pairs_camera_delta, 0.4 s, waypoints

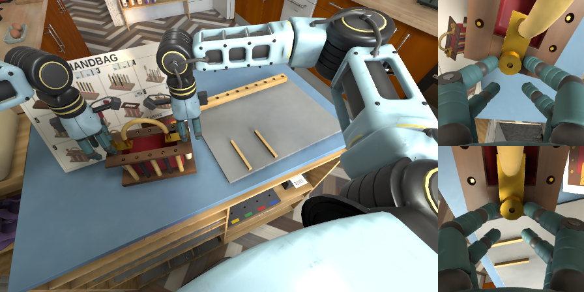R -81 -42 541, -1 59 80, -21 -79 58, 27, tips 18 -21 131, 19 21 131, -19 21 131, -19 -22 131. L -302 2 508, 0 59 81, 50 70 -51, 28, tips 19 22 131, 19 -22 131, -19 -22 131, -19 22 131. Base. Head -31 54. Camera 557, 0 -59 -81

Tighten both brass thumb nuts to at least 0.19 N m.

R: grip=-1 thumb thumb_x=-1 thumb_y=+0 thumb_z=+0 index index_x=+0 index_y=+0 index_z=+0 middle middle_x=+0 middle_y=+0 middle_z=+0 ring ring_x=+0 ring_y=+0 ring_z=+0 | L: position x=+0 y=+0 z=+0 rotation rx=-0.1 ry=+0.6 rz=+0.8 grip=-24 thumb thumb_x=+0 thumb_y=-20 thumb_z=-8 index index_x=+0 index_y=+31 index_z=-15 middle middle_x=+0 middle_y=+30 middle_z=-14 ring ring_x=+0 ring_y=-30 ring_z=-14 | base forward=+0 left=+0 turn_left=+0.0
